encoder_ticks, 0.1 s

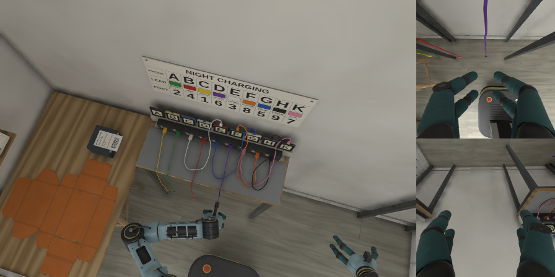R joints 27 76 21 132 -92 109 128, 390 -350 1056, 57 0 -82, 0 100 0, 112, tips 19 -66 131, 19 66 131, -19 66 131, -19 -66 131. L joints 41 52 -65 133 41 -92 161, 389 156 737, 31 1 -95, 1 -100 -1, 26, tips 19 21 131, 19 -21 132, -19 -21 131, -19 21 131. Torso joints 568. Base. Camera 249 139 2227, 32 10 -94, 28 -96 0
2355,2910,2292,3551,1003,3291,3507,112,19,-66,131,19,66,131,-19,66,131,-19,-66,131,2517,2641,1312,3564,2519,1000,3884,26,19,21,131,19,-21,132,-19,-21,131,-19,21,131,568,0,0,2048

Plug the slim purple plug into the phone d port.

2355,2909,2293,3552,1002,3291,3507,112,19,-66,131,19,66,131,-19,66,131,-19,-66,131,2416,2634,1227,3498,2279,1141,3922,26,19,21,131,19,-21,132,-19,-21,131,-19,21,131,568,0,0,2048
